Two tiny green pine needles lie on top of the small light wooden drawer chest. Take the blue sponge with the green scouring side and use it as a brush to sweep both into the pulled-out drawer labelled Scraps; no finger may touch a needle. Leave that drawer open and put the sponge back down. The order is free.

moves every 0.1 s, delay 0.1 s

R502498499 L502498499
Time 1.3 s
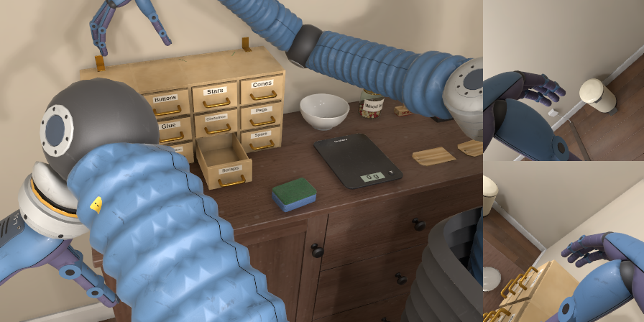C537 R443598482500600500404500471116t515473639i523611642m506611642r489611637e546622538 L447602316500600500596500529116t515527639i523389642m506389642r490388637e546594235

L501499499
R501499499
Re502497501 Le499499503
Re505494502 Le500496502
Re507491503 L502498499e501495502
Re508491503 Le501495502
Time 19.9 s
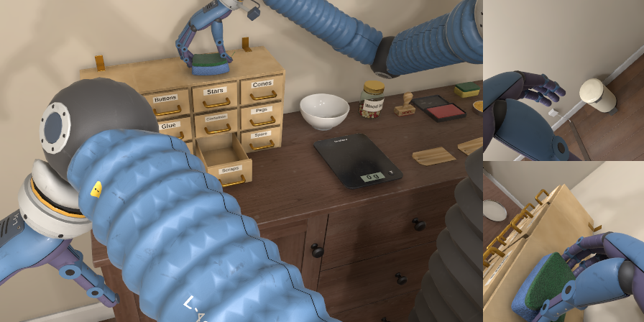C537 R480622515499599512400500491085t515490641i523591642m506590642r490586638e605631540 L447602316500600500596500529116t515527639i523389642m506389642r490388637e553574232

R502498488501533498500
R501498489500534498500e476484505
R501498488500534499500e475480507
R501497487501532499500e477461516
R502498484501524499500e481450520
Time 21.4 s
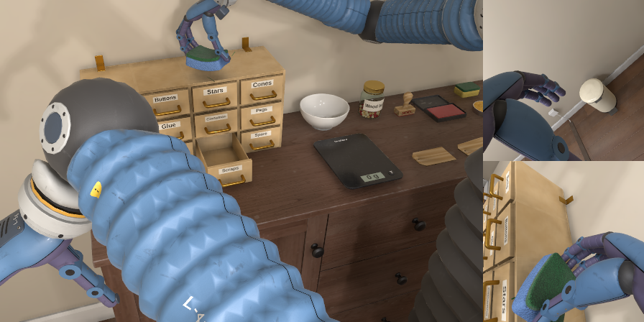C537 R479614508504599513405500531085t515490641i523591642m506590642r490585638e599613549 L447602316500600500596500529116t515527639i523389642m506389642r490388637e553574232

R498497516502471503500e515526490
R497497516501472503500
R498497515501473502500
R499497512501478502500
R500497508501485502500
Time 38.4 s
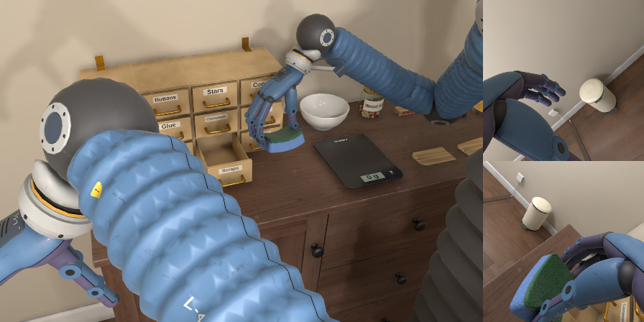C537 R524651463501599486412494453085t515490641i523591642m506590642r490585638e648659513 L448602316500600500596500529116t515527639i523389642m506389642r490388637e552574233

R519551488506500506500e550511463
R515541491508501507500e541507468
R511534492509501506500e531505473
R507529493510502506500e525505474
R505524493511502506500e520506476
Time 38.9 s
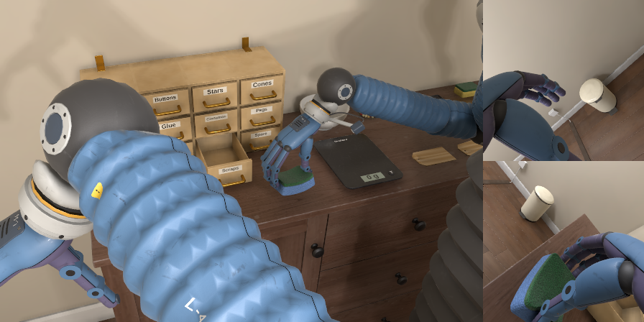C537 R531674459492600497413492452085t515490641i523591642m506590642r490585638e667662499 L448602316500600500596500529116t515527639i523389642m506389642r490388637e552574233

R504520494510502506500
R503513496507501504500
hold
R501500499
hold
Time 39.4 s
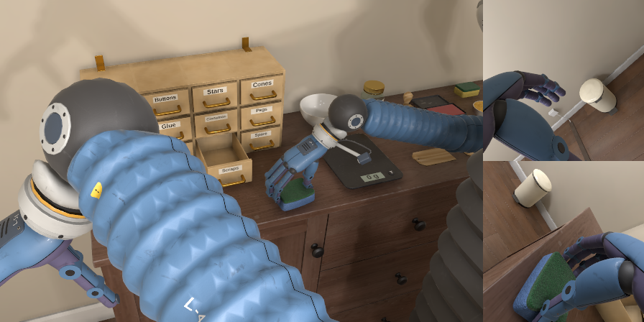C537 R532683458485598512412492453086t514490641i523591642m506590642r490586638e674664490 L448602316500600500596500529116t515527639i523389642m506389642r490388637e552574233

hold
Ri500499500m500499500r500499500
Rt500499501i500503500m500503500r500504500
Rt500491500i500510500m500511500r500514501
Rt501489500i500514500m500515500r500519500
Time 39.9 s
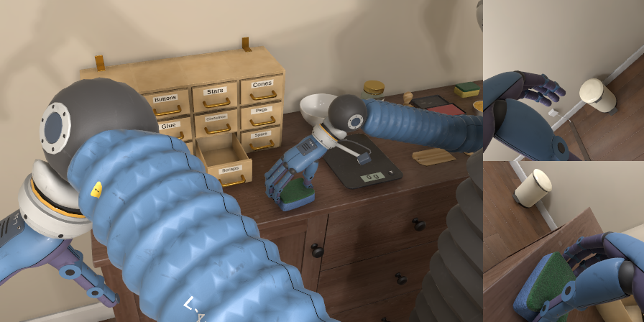C537 R532683458485598511412492453090t514488641i523593642m506592642r489588638e674664490 L447602316500600500596500529116t515527639i523389642m506389642r490388637e552574233

Rt501489499i500512500m500512500r500518499
Rt501492498r500509499
Rt500496499
hold
R501497500m500501500
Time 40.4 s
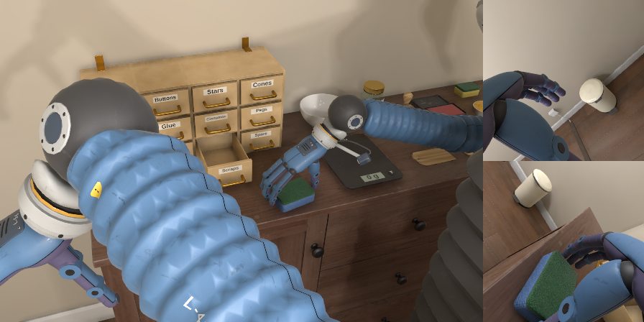C537 R532683458485598511412492453116t515475640i523607643m506606642r489608637e674664490 L447602316500600500596500529116t515527639i523389642m506389642r490388637e552574233

R501494501497500499500t500498499i500504500m500505500r500504500
R500488502494499497500
R498478505489498494500
R494467508484497492500
R490456510484496491500e460493537
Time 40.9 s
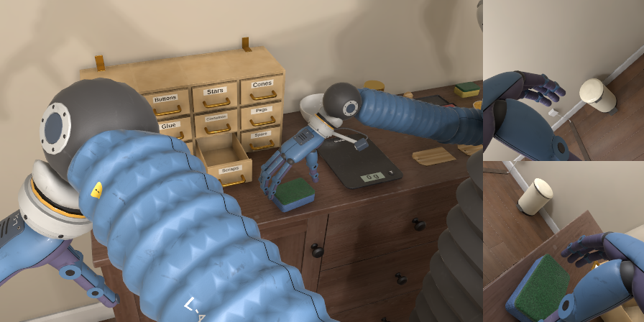C537 R531677459491600499412491452116t515473639i523610643m506611642r489611637e670663495 L447602316500600500596500529116t515527639i523389642m506389642r490388637e552574233

R486449510488495491500e450494537
R484449509493497493500e449492535
R485453507496499495500
R489466504
R493478502499500499500
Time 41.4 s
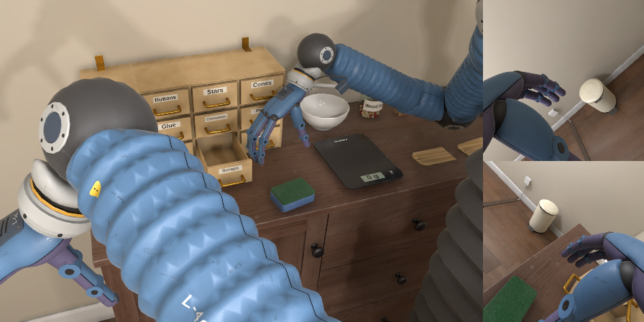C537 R524652463504598483414494449116t515473639i523611643m506611642r489611637e645657515 L447602317500600500596500529116t515527639i523389642m506389642r490388637e552574233

R498489500
R501495500
hold
hold
R501499499
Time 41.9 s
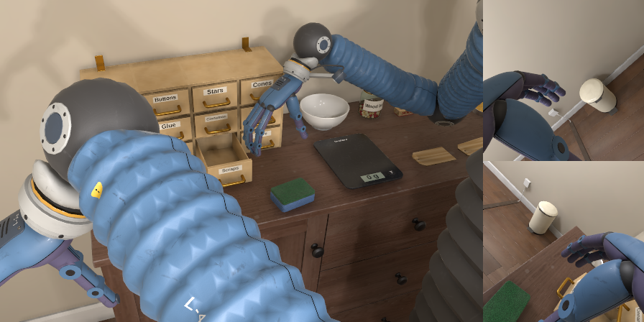C537 R523650463504598482414494449116t515473639i523611643m506611642r489611637e642657517 L448602316500600500596500529116t515527639i523389642m506389642r490388637e552574233

hold
hold
hold
hold
hold
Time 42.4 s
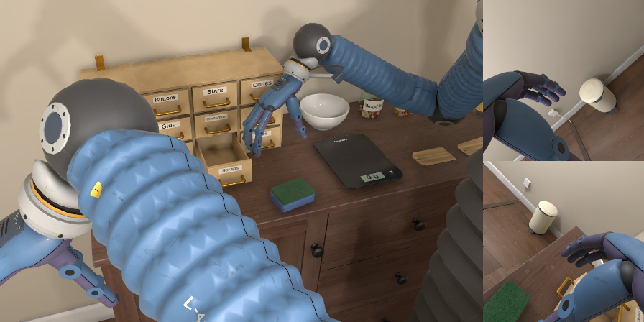C537 R523650463504598482414494449116t515473639i523611643m506611642r489611637e642657517 L447602316500600500596500529116t515527639i523389642m506389642r490388637e552574233

done
